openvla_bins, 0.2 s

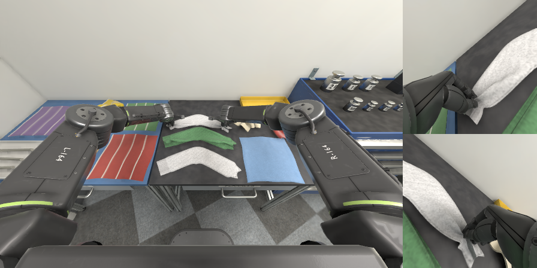R 128 -54 795, 1 62 78, 20 -77 61, 0, tips 12 38 105, 18 41 105, 2 40 106, -10 38 103, -23 40 92. L -172 -62 801, 0 62 78, 18 77 -61, 0, tips 12 -31 105, 18 -42 106, 4 -42 106, -11 -39 102, -24 -40 92. Base. Head 0 50. Camera 1395, 0 -64 -77

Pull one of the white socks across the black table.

128 120 119 128 128 128 0 128 128 128 128 128 128 128 128 128 128 128 128 128 128 128 128 120 118 128 128 128 0 128 127 128 128 128 128 128 129 128 128 128 128 128 128 128 128 128 128 128 128
